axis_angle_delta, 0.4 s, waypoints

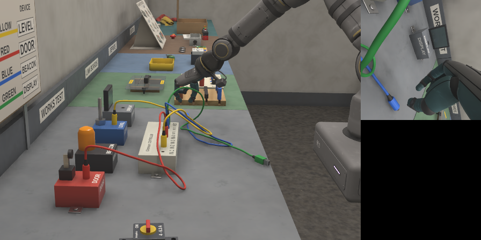R 498 -368 928, 3 -47 -88, 100 1 3, 9, tips 13 24 104, 13 55 105, 5 37 62. Base. Camera 474 1023 1290, 3 -96 -29, -100 -3 1

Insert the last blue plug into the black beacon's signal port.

position: -0.6 -0.4 -5.6; rotation: 0.03 -0.70 0.71 2.4; gripper: 0.9; thumb: -0.1 -0.1 0.0; index: 0.0 0.0 0.0; middle: 0.0 0.0 0.0
base: 0.0 0.0 0.0
